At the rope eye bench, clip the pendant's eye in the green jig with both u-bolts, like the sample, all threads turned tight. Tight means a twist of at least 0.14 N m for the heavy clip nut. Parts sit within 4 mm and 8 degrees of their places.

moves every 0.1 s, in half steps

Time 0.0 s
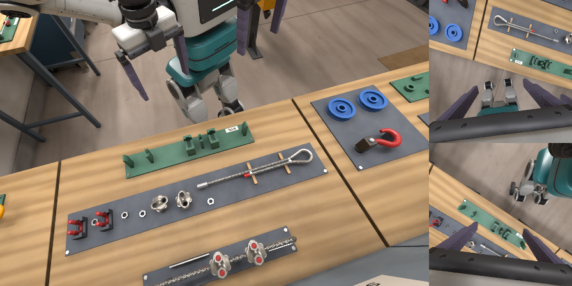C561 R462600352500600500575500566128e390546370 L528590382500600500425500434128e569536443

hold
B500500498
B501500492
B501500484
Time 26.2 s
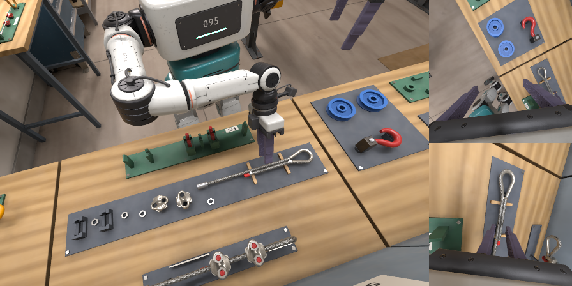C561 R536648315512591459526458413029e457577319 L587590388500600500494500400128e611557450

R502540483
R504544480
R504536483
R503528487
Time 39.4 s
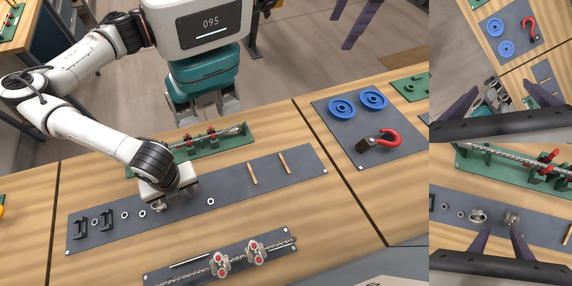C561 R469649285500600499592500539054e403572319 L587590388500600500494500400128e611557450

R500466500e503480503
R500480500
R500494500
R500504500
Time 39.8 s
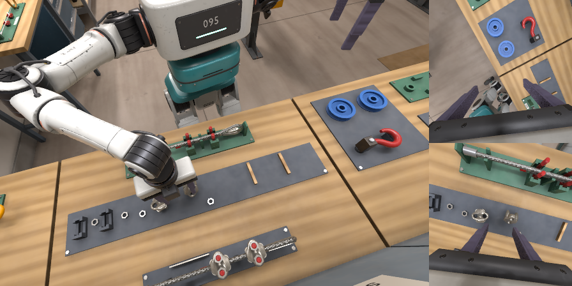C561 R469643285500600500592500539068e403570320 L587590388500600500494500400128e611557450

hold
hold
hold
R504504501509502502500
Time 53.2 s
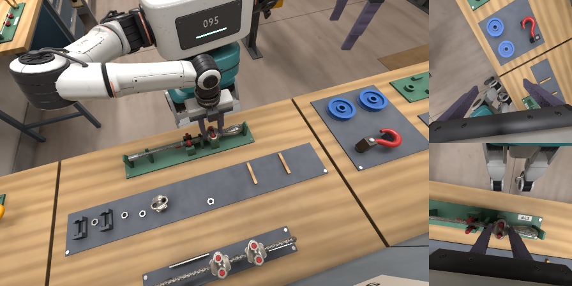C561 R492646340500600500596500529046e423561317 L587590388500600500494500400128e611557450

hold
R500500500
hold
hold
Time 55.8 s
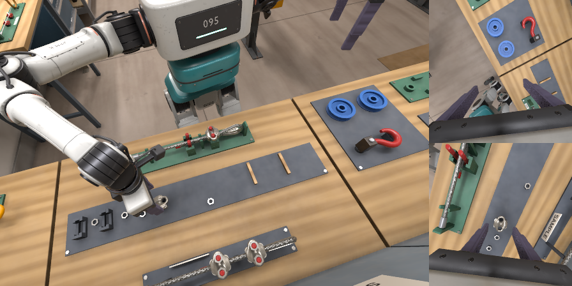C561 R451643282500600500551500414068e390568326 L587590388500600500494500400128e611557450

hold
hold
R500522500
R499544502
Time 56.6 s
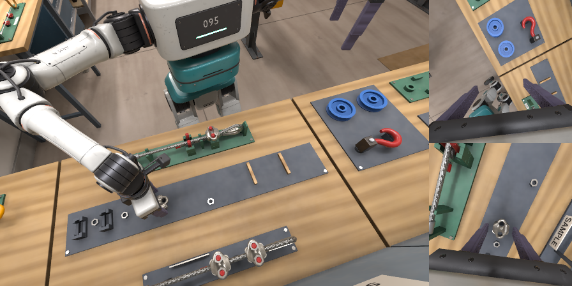C561 R450655282500600500551500414068e391572325 L587590388500600500494500400128e611557450

R500510500
R500504500
hold
R500500500500500500460
R500500500500500500460
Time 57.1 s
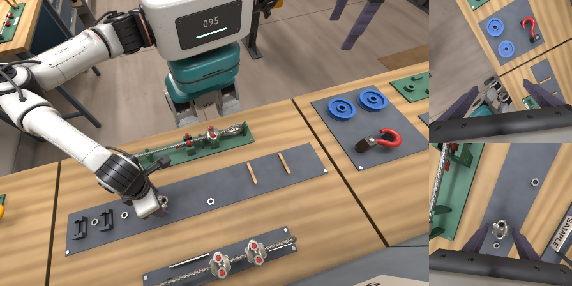C561 R450656282500600500551500414068e391572325 L587590388500600500494500400128e611557450

R500500500500500500460
R500500500500500500460
R500500500500500500490
R500500500500500500490
R500500500500500500490
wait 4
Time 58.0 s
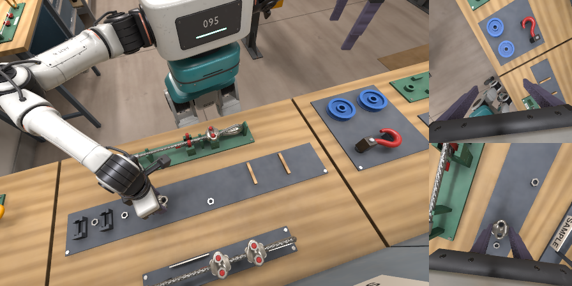C561 R450656282500600500551500414046e391572325 L587590388500600500494500400128e611557450

R500472500
R500440500e500474506
R501408498
R503392505502494501500
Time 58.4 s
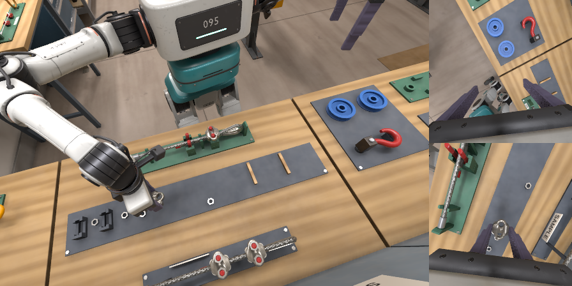C561 R450641282500600500551500414046e390568327 L587590388500600500494500400128e611557450

R519406533502470501500
R539432562500442500500
R550464583500420500500e505480504
R555490595500410500500e511484499
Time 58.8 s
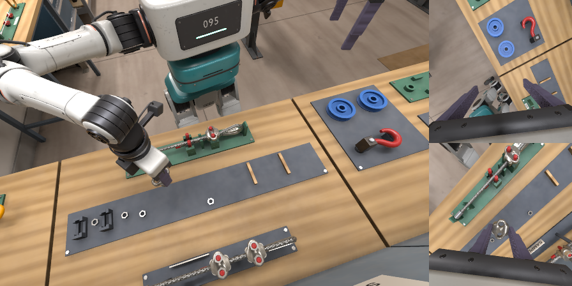C561 R459628297500600499586500448046e391562328 L587590388500600500494500400128e611557450

R555500595502410501500
R553500588502416501500
R547500577503426500500
R540502566501438498500
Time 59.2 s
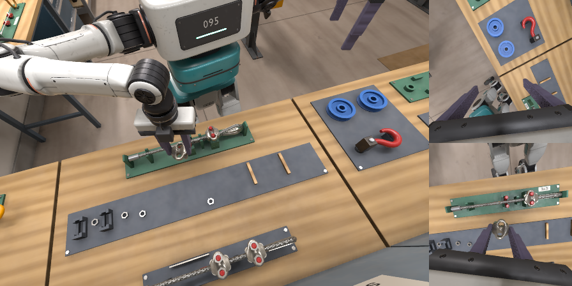C561 R470628316499600499600501507046e396560326 L588590388500600500494500400128e611557450

R529504552501452498500e522490493
R521508537501466498500
R513512519501482498500
R503514505
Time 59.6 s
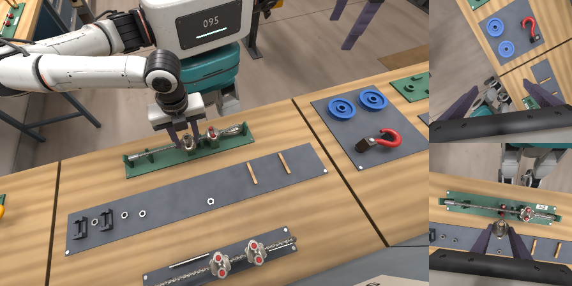C561 R475631322500600500596500529046e399559324 L587590388500600500494500400128e611557450

R500512500
R500510500
R500506500
hold
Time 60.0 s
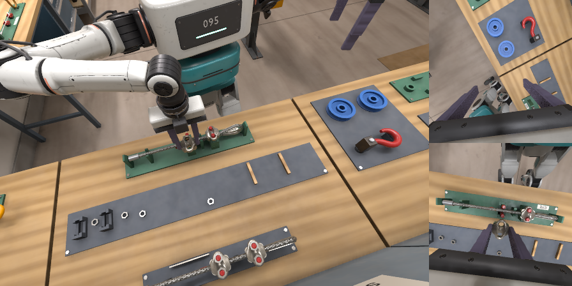C561 R474633322500600500596500529046e399560324 L587590388500600500494500400128e611557450

hold
hold
R495500522
R489502543
R488506551
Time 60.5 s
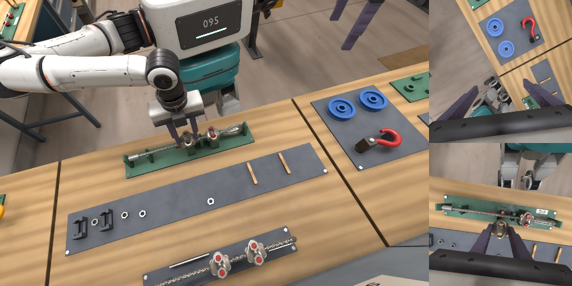C561 R473633328500600499596500528046e398560324 L587590388500600500494500400128e611557450

R489514546502500501500
R492522528
R498526509e504504498
R500522500
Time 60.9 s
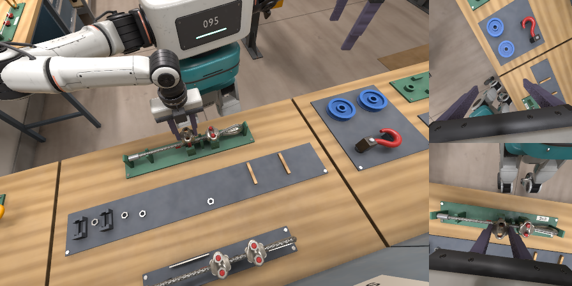C561 R472638333500600500596500528046e398561324 L587590388500600500494500400128e611557450

R500514500
R500508500
R500502500
hold
hold
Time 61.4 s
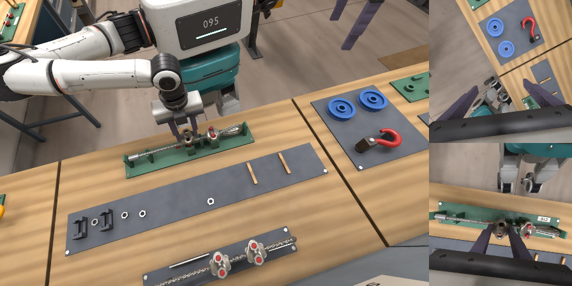C561 R472640333500600500596500528046e398562324 L587590388500600500494500400128e611557450

R500502500
R500506500
R500510500
R500510500
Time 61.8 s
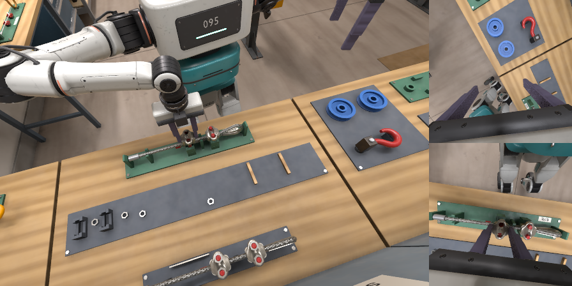C561 R472641333500600500596500528046e398563324 L587590388500600500494500400128e611557450

R500510500
R500510500
R498510499
R497510500
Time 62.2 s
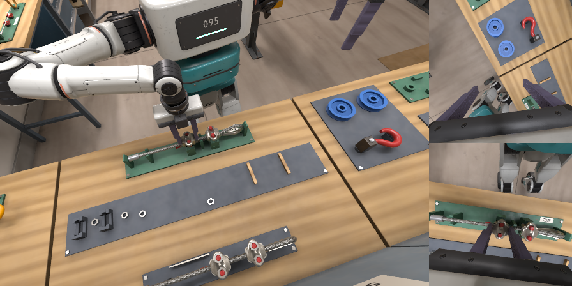C561 R472644333500600500596500528046e398564323 L587590388500600500494500400128e611557450

R497510500
R498510499
R498508499
hold
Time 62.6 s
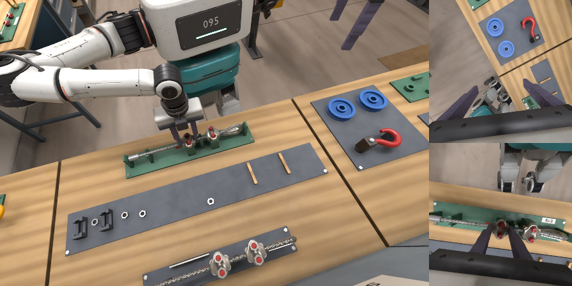C561 R471646333500600500596500528046e398565323 L587590388500600500494500400128e611557450

hold
R499500502500500500510
R499500502500500500509
R500500500
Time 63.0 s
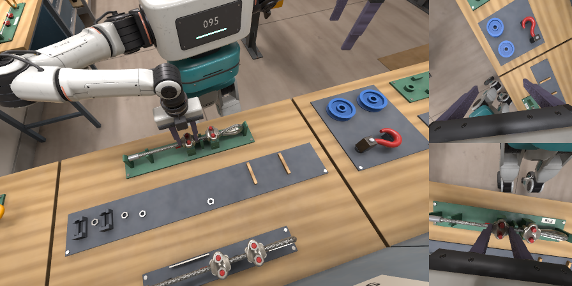C561 R471646333500600500596500528056e398565323 L587590388500600500494500400128e611557450

hold
hold
hold
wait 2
R500468500
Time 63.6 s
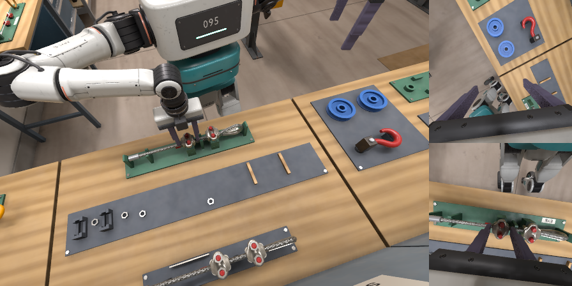C561 R471645333500600500596500528055e398565323 L587590388500600500494500400128e611557450

R503440490500500500475
R522448450e514476502
R540472408e536486489
R547492384e551498481
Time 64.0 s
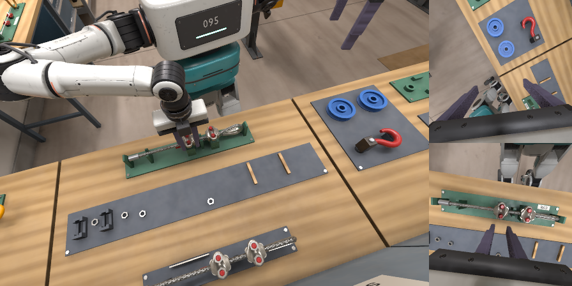C561 R477636319500600501596500528030e401561323 L587590388500600500494500400128e611557450

R549502379497502500500e556508477
R549504379497502500500e564508478
R548506383e567510481
R542516396e564516484
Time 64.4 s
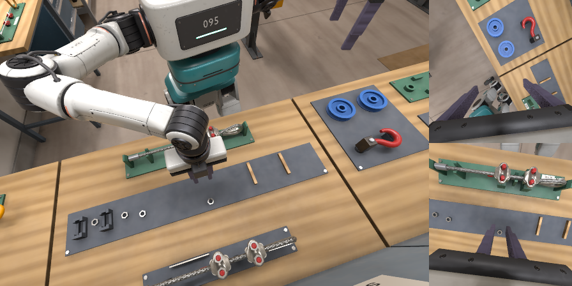C561 R486636296499600501596500528030e415563318 L587590388500600500494500400128e611557450

R534526418
R521538452
R509546481
R501538496
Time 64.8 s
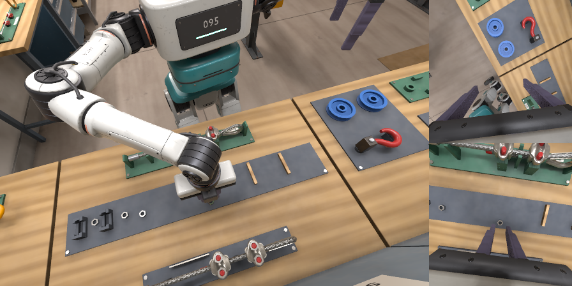C561 R491645285499600501596501528030e424568316 L587590388500600500494500400128e611557450

R498524499
R498516499
R500514500
hold
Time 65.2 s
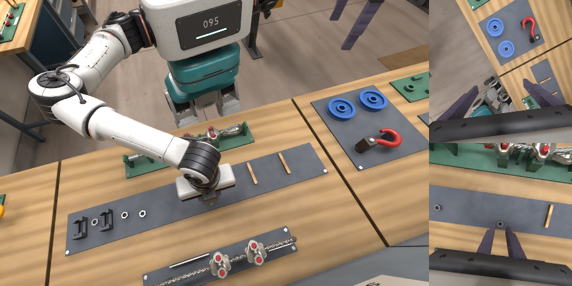C561 R491648284499600500596500528030e424570315 L587590388500600500494500400128e611557450

hold
hold
R500512500500522500500
R499522502500544500500
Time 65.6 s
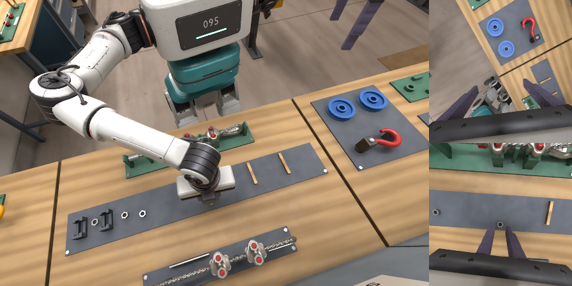C561 R491650284499600500599501516030e424570315 L587590388500600500494500400128e611557450

R499528502500552500500
R500528500498550499500
R499530502500536500500e500504500
R499534502500522500500
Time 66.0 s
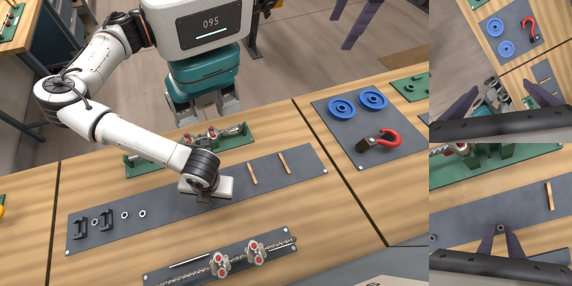C561 R490657285499600500599501484030e424572315 L587590388500600500494500400128e611557450

R500528500500512500500
R500520500
R500512500
R500506500500500500470
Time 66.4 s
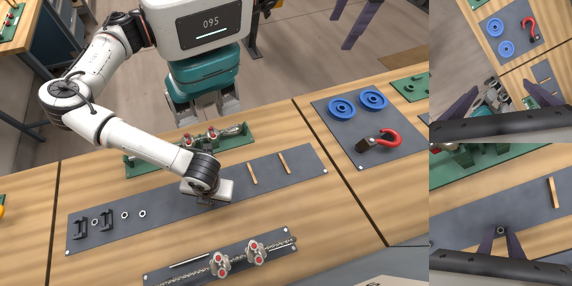C561 R490661285500600500598500481030e424574314 L587590388500600500494500400128e611557450

hold
hold
hold
hold
hold
